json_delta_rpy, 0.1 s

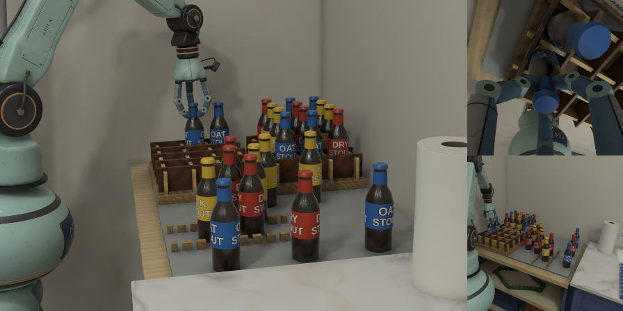R 433 252 179, 4 -1 -100, -1 -100 1, 19, tips 0 -18 145, 15 9 145, -15 9 145. Base. Camera 226 -1505 511, 17 95 -25, 98 -18 -3

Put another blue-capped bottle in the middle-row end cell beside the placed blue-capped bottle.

{"arm": {"position": {"x": -0.5, "y": -0.1, "z": -1.0}}}
